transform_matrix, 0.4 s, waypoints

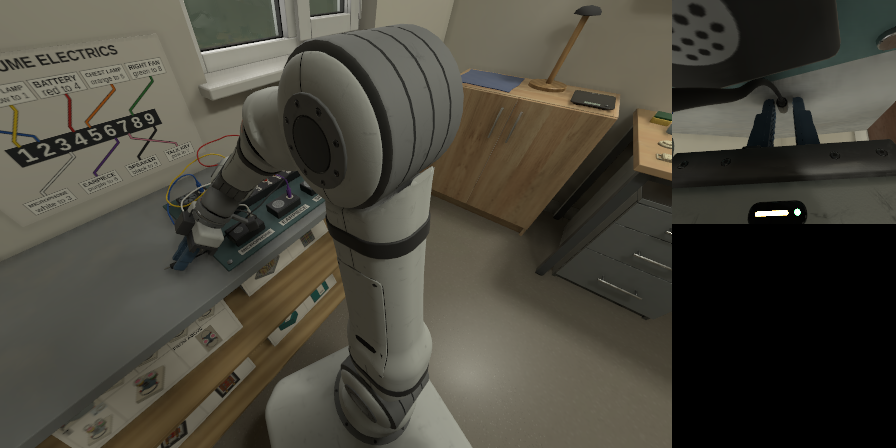R 420 289 816, -6 72 -69, -100 -8 0, 18. Base. Camera -3 116 1245, 63 -29 -71, -42 -91 0
matrix: 0.055 -0.997 -0.057 0.420 -0.687 -0.080 0.722 0.289 -0.724 0.000 -0.689 0.816; gripper: 0.018
base: 0.000 0.000 0.000

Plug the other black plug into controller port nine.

matrix: 0.054 -0.997 -0.058 0.420 -0.690 -0.079 0.720 0.288 -0.722 0.001 -0.692 0.819; gripper: 0.000
